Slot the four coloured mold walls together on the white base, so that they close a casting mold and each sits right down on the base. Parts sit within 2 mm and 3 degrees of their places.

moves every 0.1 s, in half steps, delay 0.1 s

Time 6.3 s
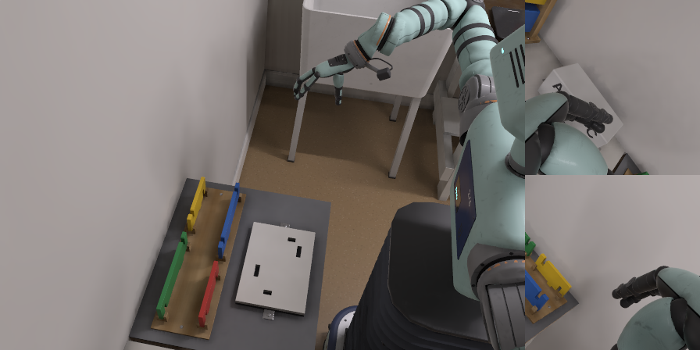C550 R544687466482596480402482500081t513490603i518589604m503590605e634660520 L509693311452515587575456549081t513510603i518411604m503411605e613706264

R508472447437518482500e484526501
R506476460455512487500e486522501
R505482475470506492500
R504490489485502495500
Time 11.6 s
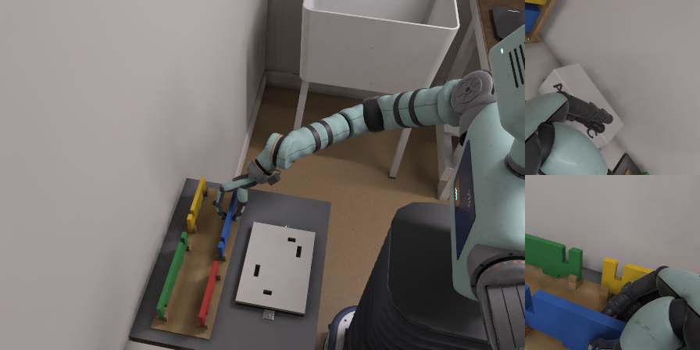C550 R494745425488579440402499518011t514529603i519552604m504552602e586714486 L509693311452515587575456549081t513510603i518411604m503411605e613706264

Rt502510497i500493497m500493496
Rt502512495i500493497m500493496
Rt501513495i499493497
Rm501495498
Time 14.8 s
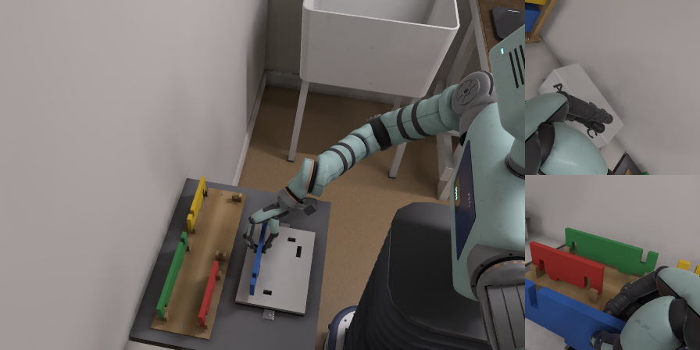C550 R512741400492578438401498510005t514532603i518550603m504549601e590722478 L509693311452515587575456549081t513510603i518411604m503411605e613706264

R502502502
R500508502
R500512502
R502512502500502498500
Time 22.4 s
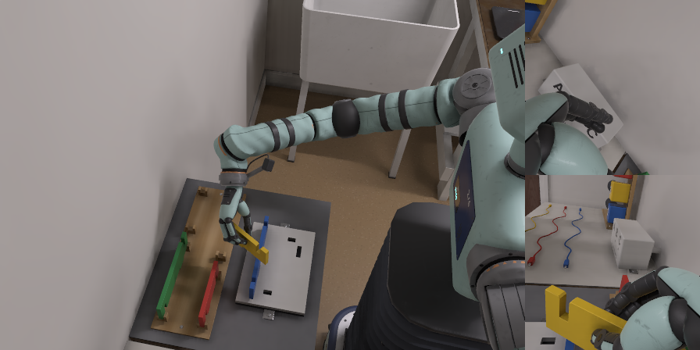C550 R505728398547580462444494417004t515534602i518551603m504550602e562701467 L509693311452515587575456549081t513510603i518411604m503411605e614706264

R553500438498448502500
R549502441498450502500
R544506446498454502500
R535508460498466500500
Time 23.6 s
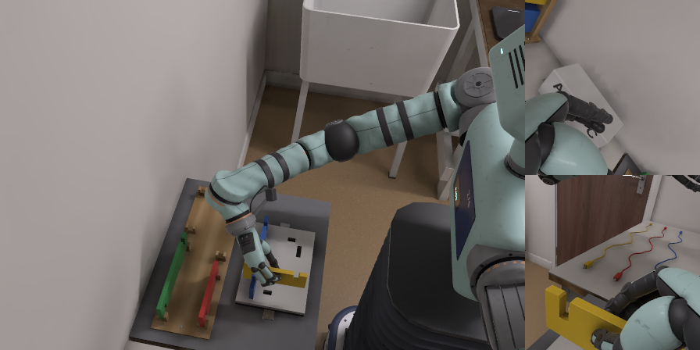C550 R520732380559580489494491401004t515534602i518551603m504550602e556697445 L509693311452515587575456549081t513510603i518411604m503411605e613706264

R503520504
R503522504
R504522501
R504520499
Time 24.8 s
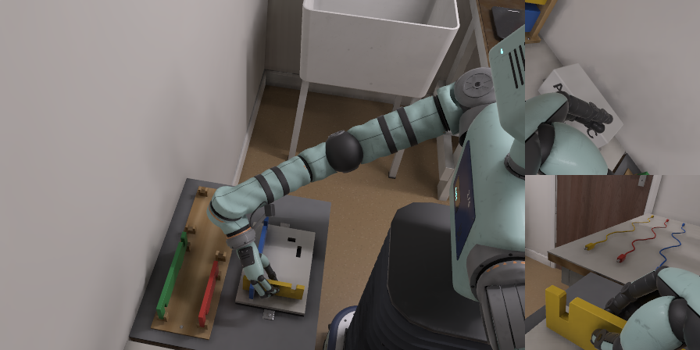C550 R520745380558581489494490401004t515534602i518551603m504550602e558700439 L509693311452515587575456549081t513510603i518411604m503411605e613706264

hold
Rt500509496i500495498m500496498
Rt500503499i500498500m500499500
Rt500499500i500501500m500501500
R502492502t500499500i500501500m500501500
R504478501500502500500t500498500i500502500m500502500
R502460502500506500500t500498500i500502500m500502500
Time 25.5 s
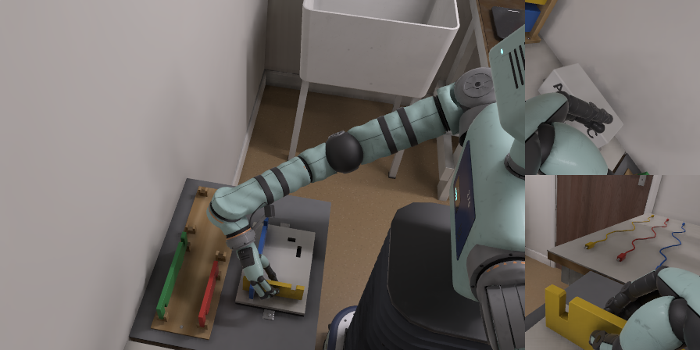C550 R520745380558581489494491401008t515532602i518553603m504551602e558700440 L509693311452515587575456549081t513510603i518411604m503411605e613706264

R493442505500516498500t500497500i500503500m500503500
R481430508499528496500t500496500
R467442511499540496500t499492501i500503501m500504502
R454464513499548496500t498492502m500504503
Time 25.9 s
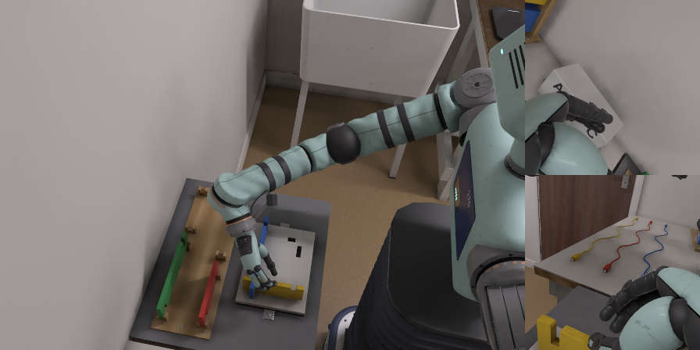C550 R517734380557580482482491402013t515529602i519556603m504554602e558700447 L509693311452515587575456549081t513510603i518411604m503411605e613706264

R446480515499554494500t498493502i499502502m500504503
R444490515499556494500i499502501
R444496515499558496500m500502500
R442498516499558496500
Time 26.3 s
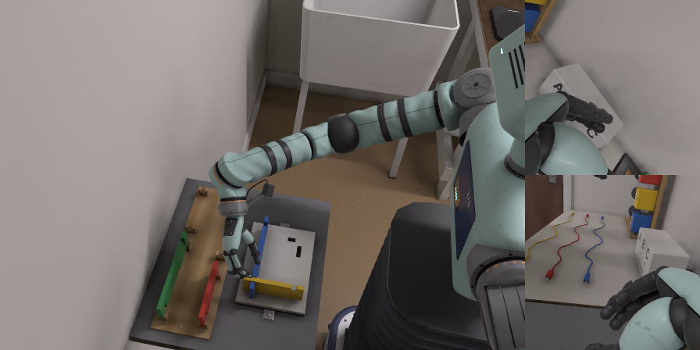C550 R506729382549578461445493417026t513520605i518559605m504558605e559701455 L509693311452515587575456549081t513510603i518411604m503411605e613706264

R442498516499558496500e505502524
R444498515500558498500
R444500513500558498500
R442502514499556496500
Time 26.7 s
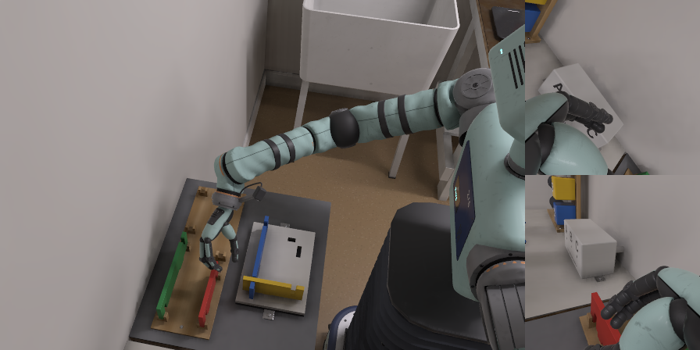C550 R492729385531577443415495447027t513519605i518559605m504559605e561702460 L509693311452515587575456549081t513510603i518411604m503411605e613706264

R439504512499556496500
R439506512502556498500
R437510513502554498500
R439516512500552498500
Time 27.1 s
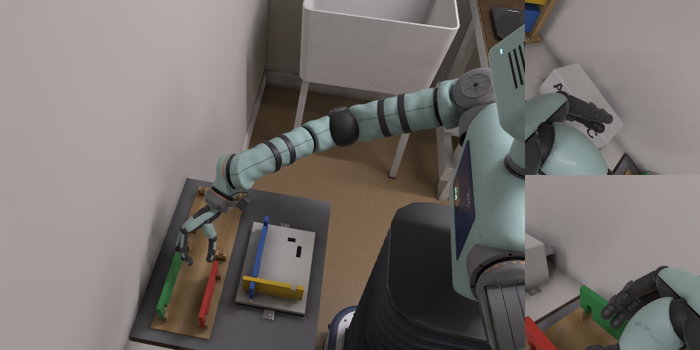C550 R477730387508576435401498486027t513519605i518559605m504560605e559700459 L509693311452515587575456549081t513510603i518411604m503411605e613706264

R451518508502540498500
R465516507502526500500
R483510505502514500500
R496502503
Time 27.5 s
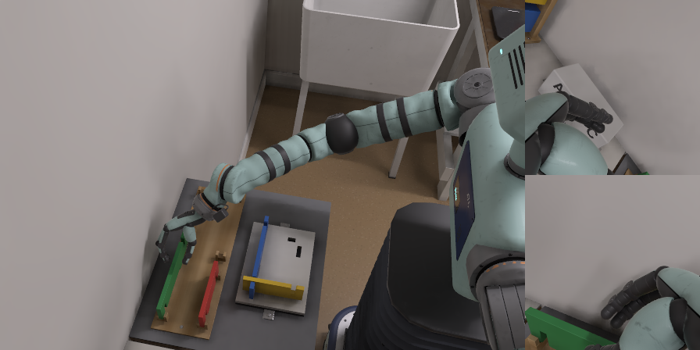C550 R465734389490576435401501515027t513519605i518559605m504560605e557699451 L509693311452515587575456549081t513510603i518411604m503411605e613706264

hold
hold
R502506498500500502500
R501518496
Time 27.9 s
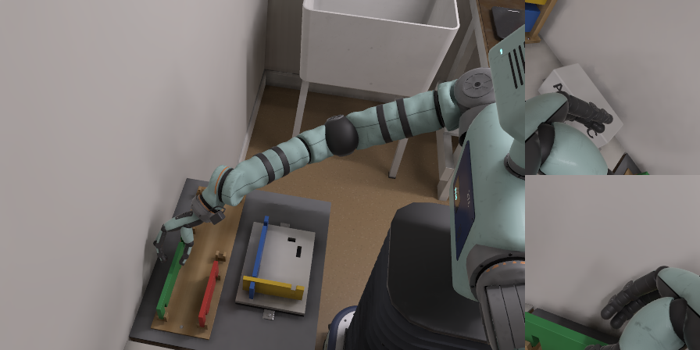C550 R465735389489576436402501518027t513519605i518559605m504560605e557698450 L509693311452515587575456549081t513510603i518411604m503411605e613706264

R501530496
R501536496500502502500
R501532496
R502524498
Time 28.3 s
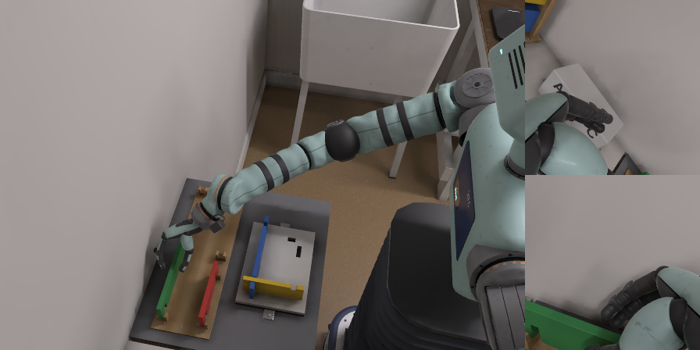C550 R464742388488576436402499518027t513519605i518559605m504560605e558700446 L509693311452515587575456549081t513510603i518411604m503411605e613706264

R504510499
hold
hold
hold
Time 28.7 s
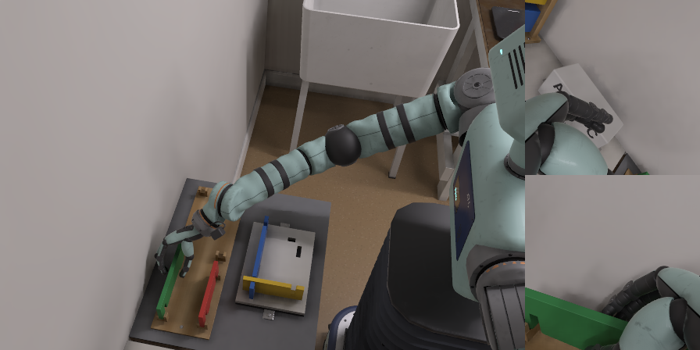C550 R464745387488576436402499518027t513519605i518559605m504560605e558700445 L509693311452515587575456549081t513510603i518411604m503411605e613706264

Rt500508500i500497501m499496501
Rt500510499i501493499m499493498
Rt501514496i501492498m500493497
Rt502514496i501492498m500493497
Rt502513496i500493498m501493497
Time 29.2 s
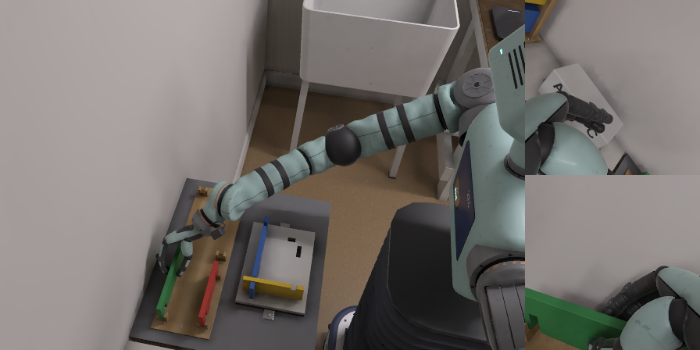C550 R464745387488576436402499518011t513529604i518553604m503553603e558700445 L509693311452515587575456549081t513510603i518411604m503411605e613706264

Rt502511496i499493498m500493497
Rt502513495
Rt501513494m500494497
hold
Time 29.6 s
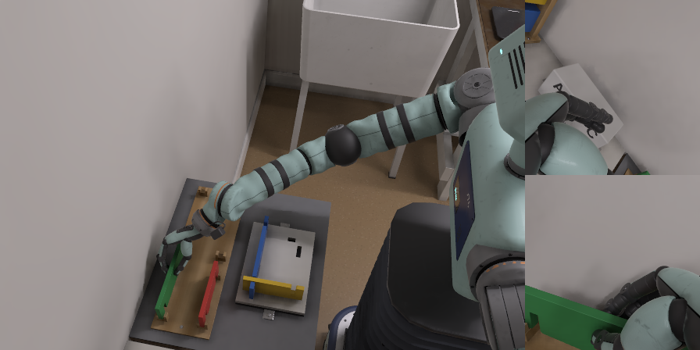C550 R464745387488576436402499518005t514534603i518551604m503551602e558700445 L509693311452515587575456549081t513510603i518411604m503411605e613706264

hold
R502484502i500493497
R502470502
R502464502
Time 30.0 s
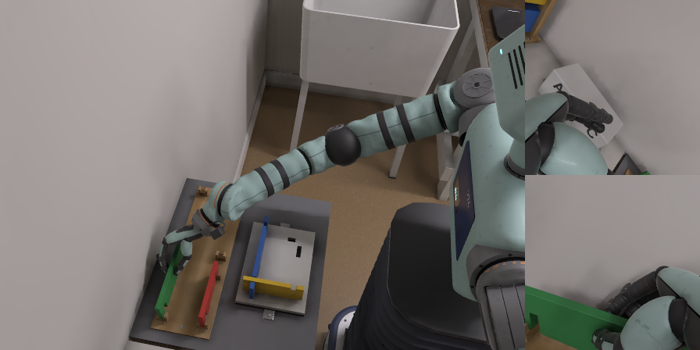C550 R464743387488576436402499518004t514534602i519551604m503551602e558700446 L509693311452515587575456549081t513510603i518411604m503411605e613706264

R504466501
R504478501
hold
hold
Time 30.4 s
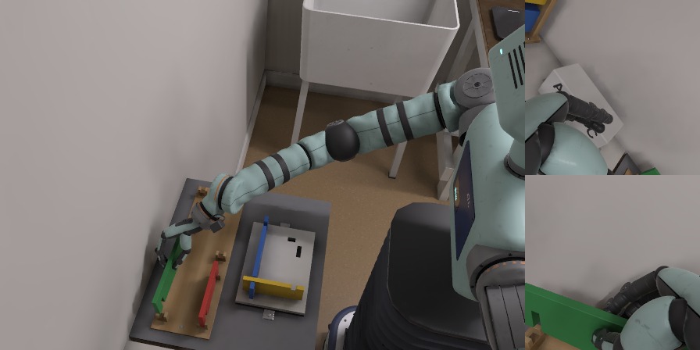C550 R464738387488576436402499518004t514534602i519552604m503551602e557699447 L509693311452515587575456549081t513510603i518411604m503411605e613706264

hold
R511482502
R521466504
R548456507498498502500
R573452510e529528566
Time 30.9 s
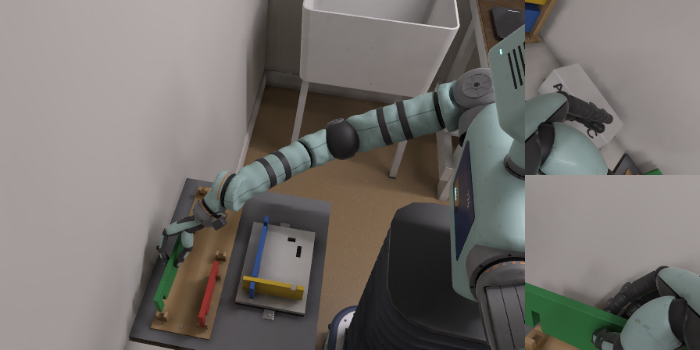C550 R466735388487576436402499518004t514534602i519552604m503551602e558700450 L509693311452515587575456549081t513510603i518411604m503411605e613706264

R592460512500496502500
R603474514500496502500
R609488513500496502500
R611494513500496502500
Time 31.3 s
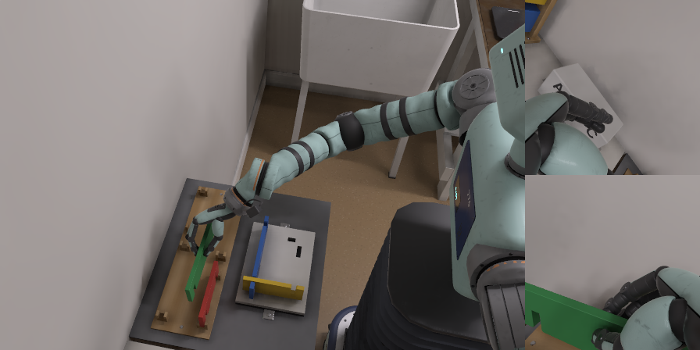C550 R484727390486576437402497517004t515534602i519552604m503551602e567708464 L509693311452515587575456549081t513510603i518411604m503411605e614706264

R611498513498496502500
R611498513498496502500
R609500513500496502500e561530539
R605502514500496502500e560526535
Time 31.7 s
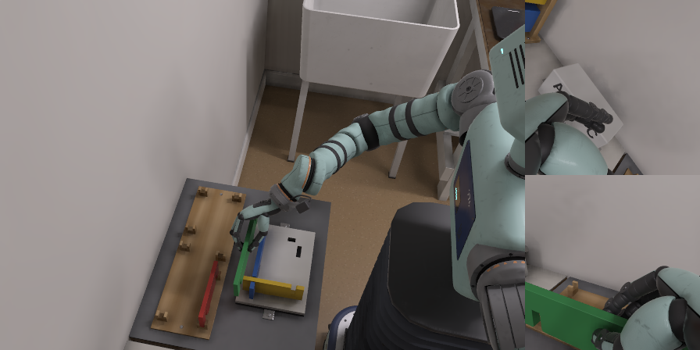C550 R508727393485576436401494516004t515534602i519552604m503551602e581718474 L509693311452515587575456549081t513510603i518411604m503411605e613706264

R598506513500496502500e563526528
R590508511e562522522
R569510509500498500500e550516516
R546510505500498500500e537510511
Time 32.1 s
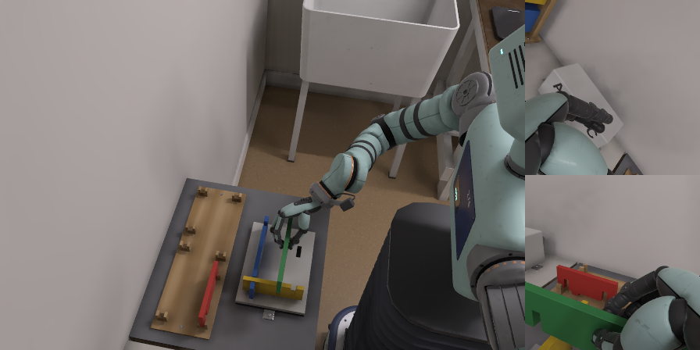C550 R529728396485576436401492514004t515534602i519552604m503551602e595724480 L509693311452515587575456549081t513510603i518411604m503411605e613706264

R525506501e518504507
R508500500500498500500
R502498502
hold
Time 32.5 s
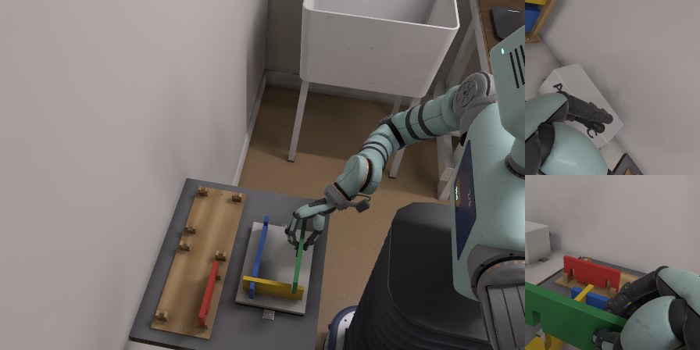C550 R535730396485576436401491513004t515534602i519552604m503551602e600725482 L509693311452515587575456549081t513510603i518411604m503411605e613706264

hold
hold
R502504502
R502514502500502502500
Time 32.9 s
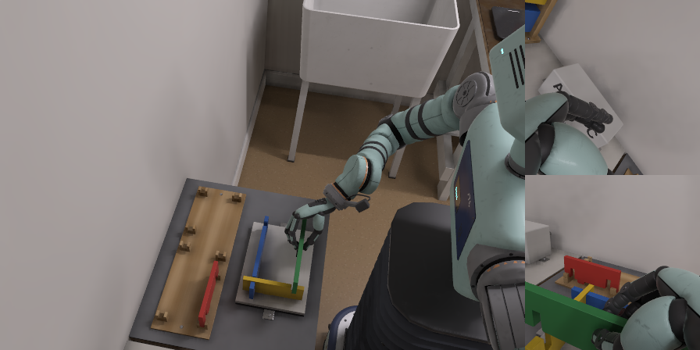C550 R535730396485576436401491513004t515534602i519552604m503551602e600725482 L509693311452515587575456549081t513510603i518411604m503411605e613706264

R502520502
R502522502
R502522502
R502522502
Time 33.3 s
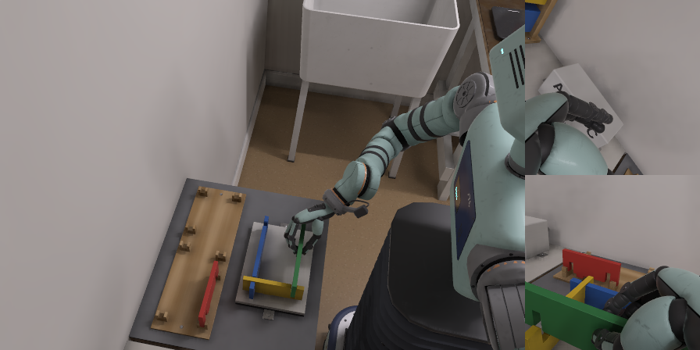C550 R535735396484576437401491514004t515534602i519552604m503551602e603727481 L509693311452515587575456549081t513510603i518411604m503411605e613706264

R502522502
R502520502
R502516502
R502516502
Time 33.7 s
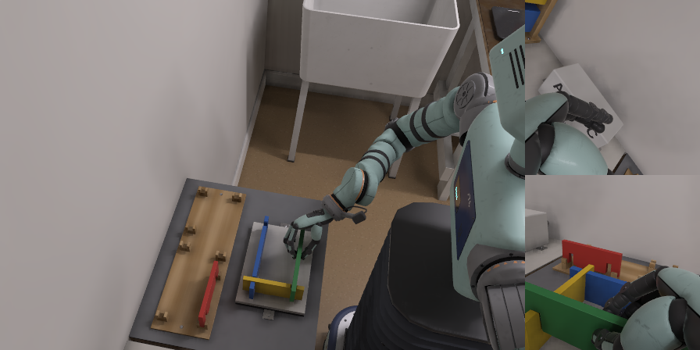C550 R535741396484576437401491514004t515534602i519552604m503551602e605728481 L509693311452515587575456549081t513510603i518411604m503411605e613706264

R502516502
R502514502
R502512502
R502510502
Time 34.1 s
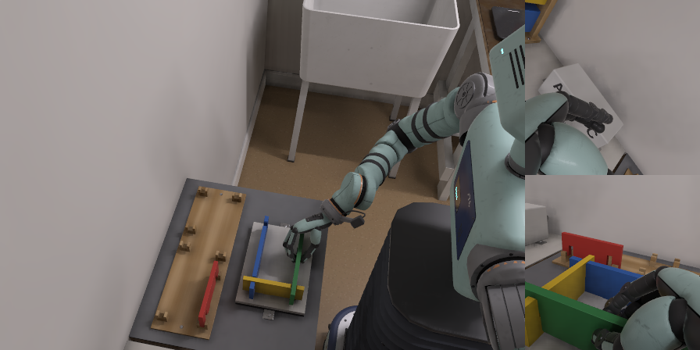C550 R535745396484576437401491514004t515534602i519552604m503551602e607728481 L509693311452515587575456549081t513510603i518411604m503411605e613706264

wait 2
Rt500509496i499494498m500496498
Rt500503499i500498500m500498500
Rt500499500i500501500m500501500
R502492500t500499500i500501500m500501500
R502478500t500498500i500502500m500502500
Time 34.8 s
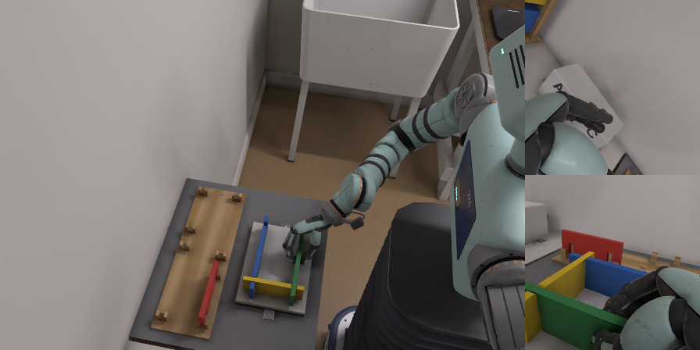C550 R535746396484576437401491514007t515533602i519553604m503552602e607729481 L509693311452515587575456549081t513510603i518411604m503411605e613706264

R500462500t500498500i500502500m500502500e478490504
R489440496502500500500t500496500i500504500m500504500
R474428491502500498500t500497500i500502500m500502500
R445440478503502495500t499493501i500502500m500502501
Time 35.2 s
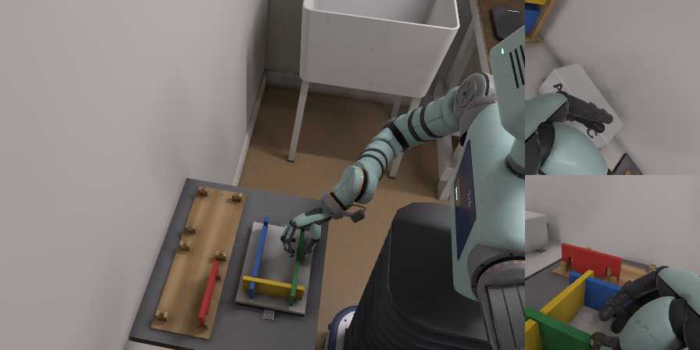C550 R533736395484576437401491514013t515530602i519556604m503555602e603727481 L509693311452515587575456549081t513510603i518411604m503411605e613706264

R418462467505502495500t499492502i499502501m500503502
R405480462507502495500t499493502
R400490459507504493500t499495501i499502501m500503502e413464444
R398498461505504495500e421458442
